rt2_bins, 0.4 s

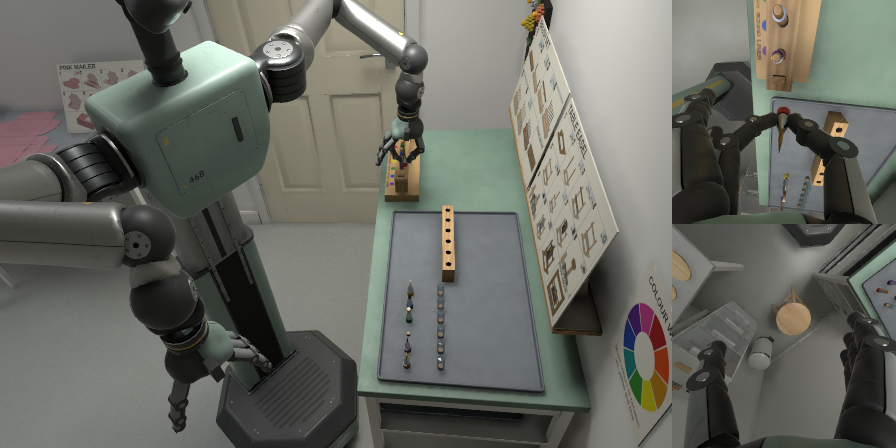R 488 -273 424, 0 0 -100, 0 100 0, 126, tips 0 -75 145, 23 74 147, 0 74 147, -23 74 147. L 147 558 187, -6 -4 -100, 79 61 -7, 7, tips 0 12 144, 23 -78 145, 0 -13 145, -23 -78 145. Base. Camera 932 -333 1114, -57 43 -70, 69 71 -12

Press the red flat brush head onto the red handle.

0 128 128 128 128 128 128 0 128 128 128 128 128 128 128 128 128 128 128 128 80 184 135 128 128 128 255 128 128 128 128 128 128 128 128 128 128 128 128 128 128 128
